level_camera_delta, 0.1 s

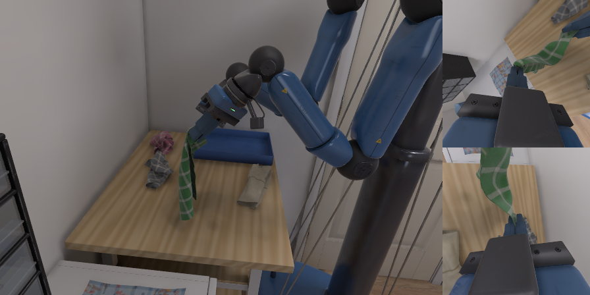R -57 358 777, -53 79 -31, -84 -53 11, 5. L -40 280 633, -64 77 2, 65 52 55, 2. Base. Camera 583, 3 44 90, 100 -6 0

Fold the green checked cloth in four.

R509489504508503504495 L504507494488513501498 B500500500
